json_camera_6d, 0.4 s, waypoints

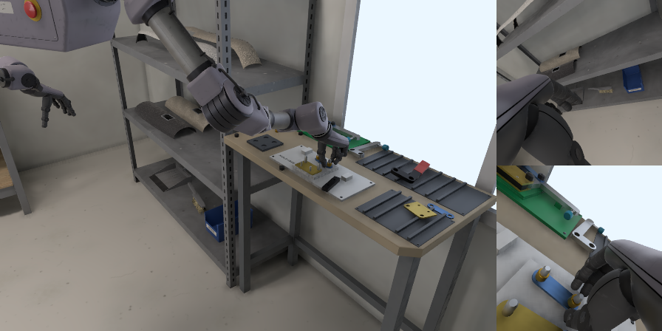R 265 -13 1243, 4 86 51, 81 -33 49, 26, tips 15 27 124, 22 67 125, 5 67 125, -11 40 62, -27 38 56. L -671 -167 1344, 0 87 49, -40 45 -80, 96, tips 15 12 123, 26 -105 124, 5 -106 125, -16 -106 122, -40 -102 103. Base. Camera 628, 0 -87 -49
{"right": {"position": [0.265, -0.013, 1.243], "rotation": [-0.586, -0.394, 0.708, 0.809, -0.330, 0.486], "gripper": 0.026, "thumb": [0.015, 0.027, 0.124], "index": [0.022, 0.067, 0.125], "middle": [0.005, 0.067, 0.125], "ring": [-0.011, 0.040, 0.062], "little": [-0.027, 0.038, 0.056]}, "left": {"position": [-0.671, -0.167, 1.344], "rotation": [0.916, 0.196, -0.350, -0.401, 0.448, -0.799], "gripper": 0.096, "thumb": [0.015, 0.012, 0.123], "index": [0.026, -0.105, 0.124], "middle": [0.005, -0.106, 0.125], "ring": [-0.016, -0.106, 0.122], "little": [-0.040, -0.102, 0.103]}, "base": [0.000, 0.000, 0.000]}

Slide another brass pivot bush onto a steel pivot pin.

{"right": {"position": [0.257, -0.041, 1.244], "rotation": [-0.593, -0.393, 0.703, 0.804, -0.335, 0.491], "gripper": 0.024, "thumb": [0.015, 0.028, 0.124], "index": [0.022, 0.066, 0.125], "middle": [0.005, 0.066, 0.125], "ring": [-0.011, 0.040, 0.066], "little": [-0.027, 0.038, 0.058]}, "left": {"position": [-0.671, -0.167, 1.344], "rotation": [0.916, 0.196, -0.350, -0.401, 0.448, -0.799], "gripper": 0.096, "thumb": [0.015, 0.012, 0.123], "index": [0.026, -0.105, 0.124], "middle": [0.005, -0.106, 0.125], "ring": [-0.016, -0.106, 0.122], "little": [-0.040, -0.102, 0.103]}, "base": [0.000, 0.000, 0.000]}
